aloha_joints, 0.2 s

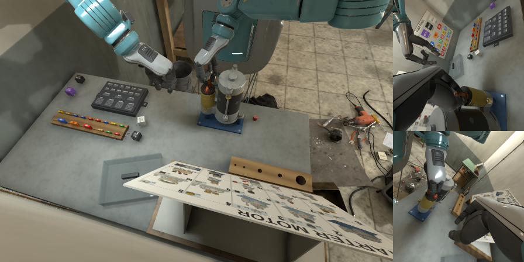R joints 111 44 -95 95 121 -63 -37, 494 -124 262, 0 0 -100, 11 99 0, 10, tips 15 29 124, 16 64 125, 6 44 74. L joints 115 13 -101 130 59 -80 80, 373 -17 201, 15 19 -97, -77 64 1, 0, tips 16 -37 124, 16 -60 124, 7 -44 67. Torso joints 285. Base. Camera 847 83 668, -49 -16 -85, -26 97 -4
[2.015, 0.219, -1.761, 2.274, 1.034, -1.391, 1.394, 0.00, 0.016, -0.037, 0.124, 0.016, -0.060, 0.124, 0.007, -0.044, 0.067, 1.946, 0.764, -1.657, 1.662, 2.117, -1.096, -0.648, 0.10, 0.015, 0.029, 0.124, 0.016, 0.064, 0.125, 0.006, 0.044, 0.074, 0.285, 0.000, 0.000, 0.000]

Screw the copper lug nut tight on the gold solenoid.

[2.005, 0.348, -1.774, 2.217, 1.183, -1.066, 0.821, 0.00, 0.016, -0.048, 0.120, 0.017, -0.052, 0.121, 0.007, -0.044, 0.065, 1.934, 0.764, -1.661, 1.662, 2.113, -1.088, -0.653, 0.10, 0.015, 0.030, 0.125, 0.015, 0.064, 0.125, 0.006, 0.044, 0.074, 0.290, 0.000, 0.000, 0.000]
